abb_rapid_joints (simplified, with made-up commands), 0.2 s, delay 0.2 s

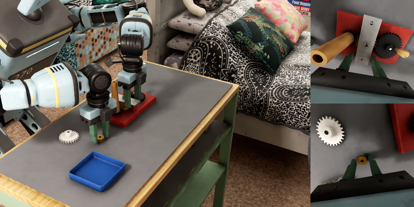R joints 132 35 -94 95 -84 90 -108, 556 -169 831, 0 0 -100, 22 98 0, 36. L joints 139 12 -98 79 -75 88 -115, 559 22 869, -1 0 -100, 1 100 0, 51. Torso joints 270. Base. Camera 1229 -1043 1592, -41 76 -50, 87 49 2
T_ROB_R: MoveAbsJ [132.2,35.2,-93.8,94.9,-84.5,89.6,-107.9], v10, fine, tool0;
T_ROB_R: g_MoveTo 35.9;
T_ROB_L: MoveAbsJ [139.2,11.8,-97.8,79.3,-75.4,88.1,-114.5], v10, fine, tool0;
T_ROB_L: g_MoveTo 51.1;
Set_torso [270.2];
Set_base [0.0,0.0,0.0];

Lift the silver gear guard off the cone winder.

T_ROB_R: MoveAbsJ [133.5,35.1,-92.9,94.6,-83.2,91.2,-106.1], v100, fine, tool0;
T_ROB_L: MoveAbsJ [138.6,12.0,-98.1,79.6,-75.9,87.6,-114.3], v20, fine, tool0;
T_ROB_L: g_MoveTo 14.1;
